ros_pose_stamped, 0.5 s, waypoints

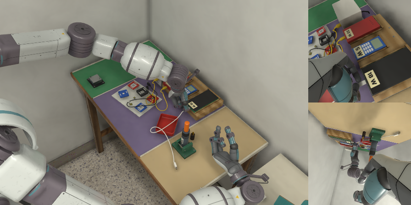R 746 -356 255, 32 65 69, -17 76 -63, 12, tips 21 35 153, 23 81 155, 9 55 93. L 826 -55 42, 16 -52 -84, 2 -85 53, 0, tips 15 -48 134, 28 -66 136, 9 -54 87. Base. Camera 87 -815 1234, 40 55 -74, 82 -58 1
right_pose: {position: {x: 0.7459, y: -0.3564, z: 0.2546}, orientation: {x: -0.346, y: 0.184, z: 0.023, w: 0.920}}
right_gripper: {position: 0.0124}
right_thumb: {thumb_x: 0.0212, thumb_y: 0.0351, thumb_z: 0.1529}
right_index: {index_x: 0.0230, index_y: 0.0813, index_z: 0.1545}
right_middle: {middle_x: 0.0090, middle_y: 0.0545, middle_z: 0.0926}
left_pose: {position: {x: 0.8265, y: -0.0554, z: 0.0416}, orientation: {x: 0.958, y: 0.031, z: 0.073, w: 0.274}}
left_gripper: {position: 0.0000}
left_thumb: {thumb_x: 0.0150, thumb_y: -0.0481, thumb_z: 0.1336}
left_index: {index_x: 0.0277, index_y: -0.0657, index_z: 0.1359}
left_middle: {middle_x: 0.0090, middle_y: -0.0541, middle_z: 0.0874}
base: {forward: 0.0000, left: 0.0000, turn_left: 0.000}

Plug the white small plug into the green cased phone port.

right_pose: {position: {x: 0.7475, y: -0.3569, z: 0.2533}, orientation: {x: -0.346, y: 0.185, z: 0.024, w: 0.920}}
right_gripper: {position: 0.0125}
right_thumb: {thumb_x: 0.0213, thumb_y: 0.0350, thumb_z: 0.1529}
right_index: {index_x: 0.0229, index_y: 0.0819, index_z: 0.1546}
right_middle: {middle_x: 0.0089, middle_y: 0.0545, middle_z: 0.0923}
left_pose: {position: {x: 0.8220, y: -0.0569, z: 0.0425}, orientation: {x: 0.958, y: 0.030, z: 0.073, w: 0.274}}
left_gripper: {position: 0.0005}
left_thumb: {thumb_x: 0.0252, thumb_y: -0.0581, thumb_z: 0.1287}
left_index: {index_x: 0.0289, index_y: -0.0566, index_z: 0.1308}
left_middle: {middle_x: 0.0090, middle_y: -0.0542, middle_z: 0.0865}
